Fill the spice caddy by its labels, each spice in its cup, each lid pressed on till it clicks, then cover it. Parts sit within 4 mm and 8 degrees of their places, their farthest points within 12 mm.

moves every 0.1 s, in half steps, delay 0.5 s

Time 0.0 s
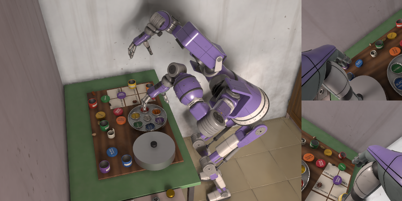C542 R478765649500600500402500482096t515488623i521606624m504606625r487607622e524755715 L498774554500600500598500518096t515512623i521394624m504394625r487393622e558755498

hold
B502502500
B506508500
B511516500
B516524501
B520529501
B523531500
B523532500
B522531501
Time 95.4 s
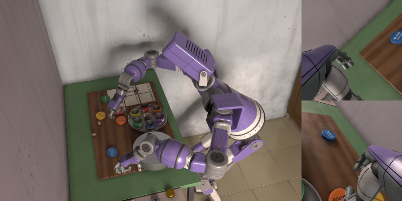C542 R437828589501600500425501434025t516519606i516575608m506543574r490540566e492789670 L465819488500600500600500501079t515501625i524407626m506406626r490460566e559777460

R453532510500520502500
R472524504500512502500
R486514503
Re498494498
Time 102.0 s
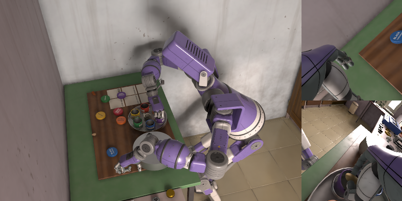C542 R502834591500600500535500406007t518530607i518560609m507544564r490542557e504794684 L465819488500600500600500501079t515501625i524407626m506406626r490460566e559777460

R445480537500526500500t499493501m500500506r500499505
R425488549500534500500
R420492553500536500500i500501500
R414494556500538502500r500500501
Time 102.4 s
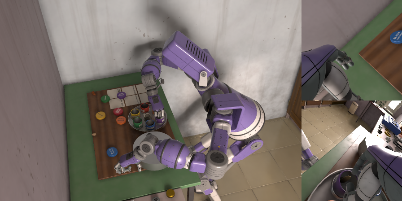C542 R502831591500600500535500406017t517524608i517567608m507544566r490542559e504792685 L465819488500600500600500501079t515501625i524407626m506406626r490460566e559777460

R416496556500538502500
R415496558500538502500m500500501e522488518
R415498558500538500500e518486515
R416498556500538500500
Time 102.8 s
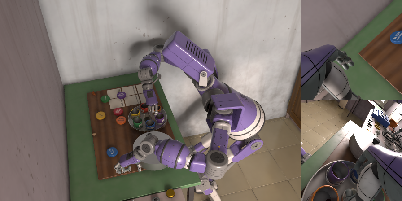C542 R489827599500600500517500401032t515515609i515580609m507544573r490540565e510789691 L465819488500600500600500501079t515501625i524407626m506406626r490460566e559777460

R418500553500538502500
R416498554500538502500
R416500556500538500500
R416500556502536502500
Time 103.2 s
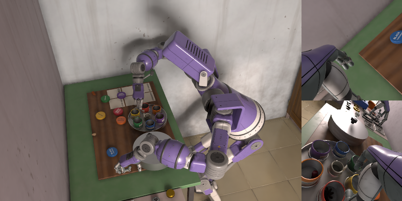C542 R469826613500600500485500401032t515514609i516580609m507544574r490540566e515787695 L465819488500600500600500501079t515501625i524407626m506406626r490460566e559777460

R418502553502536502500
R416502556500538502500
R414504556500538502500
R414508556500538502500
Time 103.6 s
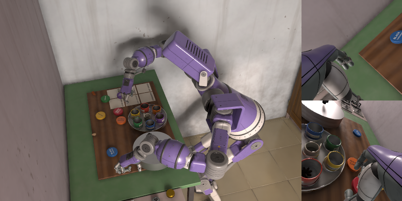C542 R453826623500600499461500408032t515514609i516580609m507544574r490540566e515787695 L465819488500600500600500501079t515501625i524407626m506406626r490460566e559777460

R416510554500538502500e472498477
R414514556500538502500e467494472
R416516554502538502500e464500465
R418522553502538502500
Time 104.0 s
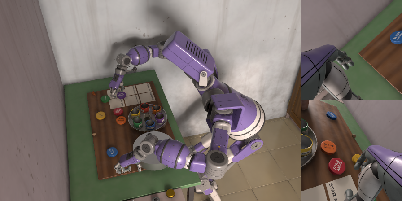C542 R433827637500600500435500424032t515514609i516580609m507544574r490540566e511788692 L465819488500600500600500501079t515501625i524407626m506406626r490460566e559777460

R416526554502538502500
R425528548500532502500
R435528539500528502500
R455526526502520502500
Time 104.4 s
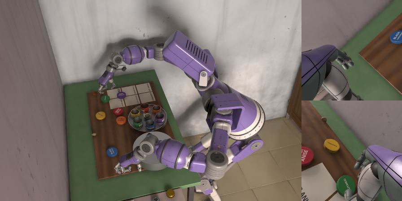C542 R417829648500600499418500442032t515514609i516580609m507544574r490540566e504787686 L465819488500600500600500501079t515501625i524407626m506406626r490460566e559777460

R471520517502514502500
R485512507
hold
hold
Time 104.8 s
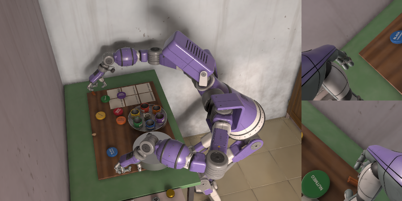C542 R401834659501600499406500465032t515514609i516580609m507544574r490540566e495789674 L465819488500600500600500501079t515501625i524407626m506406626r490460566e559777460

hold
R497514497t501502498i501497498
R497528495t501508498i501492499
R496536493t501511498i501488499
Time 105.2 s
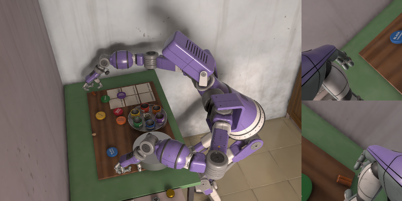C542 R395838662500600500404500473032t515514609i516580609m507544574r490540566e492789669 L465819488500600500600500501079t515501625i524407626m506406626r490460566e559777460

R497534495t501511499i501488500
R499526494t501508500i501488500
R500514498t501505500i501490500
Rt501503500i501495500
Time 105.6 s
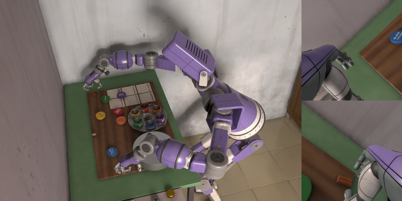C542 R395840661500600500404500473030t516516608i516578608m507544574r490540566e491791668 L465819488500600500600500501079t515501625i524407626m506406626r490460566e559777460

Rt500503500i500499500
Rt499497499i500498498m500500499
Rt500499498i501495497m500500497r500500497
Rt500501498i501494497
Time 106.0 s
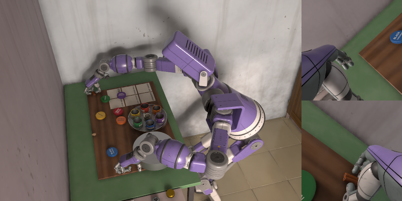C542 R394846660500600500404500473010t517528607i518562608m507544574r490540566e491793666 L465819488500600500600500501079t515501625i524407626m506406626r490460566e559777460

Rm500500497r500500497
Rt500505498i501494498m500500497r500500497
Ri501493498m500500497
Rt500504499m500500497r500501497
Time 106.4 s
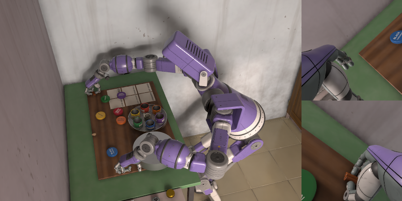C542 R394846660500600500404500473009t517528607i518560608m507544574r490540566e491793666 L465819488500600500600500501079t515501625i524407626m506406626r490460566e559777460

R502492498t499502498m500500497r500501497
R505482495i501493497m500500497
R513464487500496500500m500500497r500501497
R528452477500494500500t500502499i501494497m500500497
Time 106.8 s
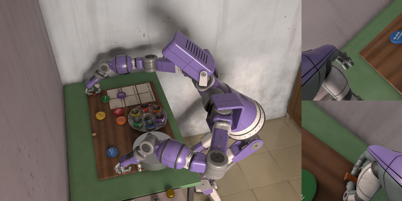C542 R394846660500600500404500473007t518529606i518559608m507544570r490540561e491793666 L465819488500600500600500501079t515501625i524407626m506406626r490460566e559777460

R549448460500492500500m500501498r500501499e539478563
R568452446500488500500t500501499e543478566
R578462437500486498500e546482557
R580470435498486498500
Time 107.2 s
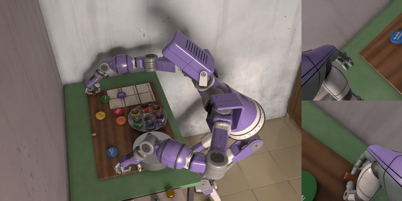C542 R395844660500600500404500473007t518529606i518559609m507544566r490542558e492792669 L465819488500600500600500501079t515501625i524407626m506406626r490460566e559777460

R581480433498486498500
R581486433500484498500m500500501
R583492430500484498500
R583496430500484498500
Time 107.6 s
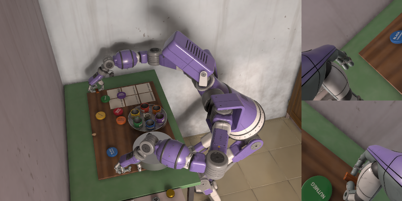C542 R406833650499600501406500466007t518529607i518558609m507545563r490543556e501788683 L465819488500600500600500501079t515501625i524407626m506406626r490460566e559777460

R583498430500484498500r500500501
R581500431500486498500
R581502433498486498500e508496507
R583502430498484498500e502498502
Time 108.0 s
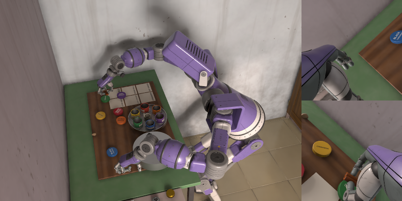C542 R426829634499600501411500455007t518529607i518558609m507545564r490543556e508787689 L465819488500600500600500501079t515501625i524407626m506406626r490460566e559777460

R581506433500484498500e498504498
R579514433500486498500e490506490
R567522444500488498500
R550522458500490500500
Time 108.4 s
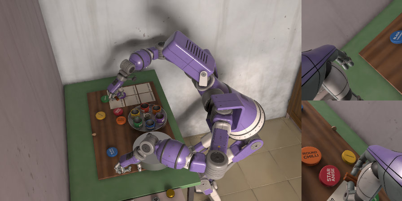C542 R441829622499600501415500447007t518529607i518558609m507545564r490543557e511787692 L465819488500600500600500501079t515501625i524407626m506406626r490460566e559777460

R533520474500494500500
R519514484500496500500
R507508492
R502504498
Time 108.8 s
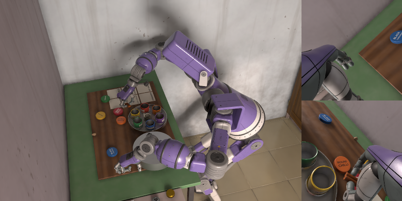C542 R458831607499600500421500438007t518529607i518558609m507545564r490543557e509788691 L465819488500600500600500501079t515501625i524407626m506406626r490460566e559777460

hold
hold
R500498502i501496498
Rt500501500i500499500
